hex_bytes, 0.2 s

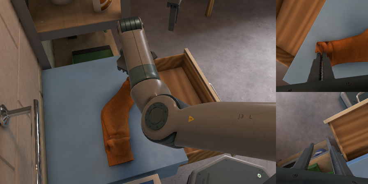R 156 653 899, 0 100 0, -32 0 -95, 50. L -7 708 617, 6 99 9, -55 11 -83, 4. Base. Camera 1604, 0 79 62, 100 0 0

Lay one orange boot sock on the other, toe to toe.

8028057FD8008008009BD8038E977AAEA7F47FFFFF800800800
